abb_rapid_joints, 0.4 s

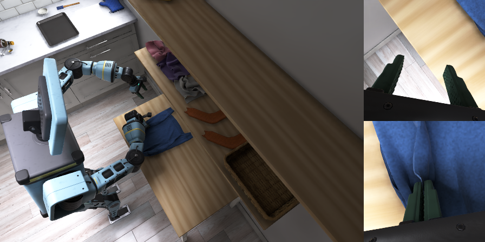R joints 79 -6 -88 65 42 -76 76, 521 94 825, 37 1 -93, 1 -100 -1, 3. L joints 101 46 -101 79 89 -53 -16, 610 292 912, 30 -20 -93, -75 -65 -10, 60. Torso joints 479. Base. Camera 322 -699 2236, 26 43 -87, 85 -53 -1
T_ROB_R: MoveAbsJ [79.2,-5.7,-88.2,65.4,42.5,-76.1,75.6], vmax, fine, tool0;
T_ROB_R: g_MoveTo 2.9;
T_ROB_L: MoveAbsJ [100.7,46.4,-100.8,79.4,88.8,-53.4,-16.5], vmax, fine, tool0;
T_ROB_L: g_MoveTo 60.0;
Set_torso [478.8];
Set_base [0.0,0.0,0.0];

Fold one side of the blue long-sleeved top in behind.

T_ROB_R: MoveAbsJ [81.0,-4.1,-87.3,69.9,44.3,-77.3,71.5], vmax, fine, tool0;
T_ROB_R: g_MoveTo 0.8;
Set_base [-0.1,0.0,0.0];
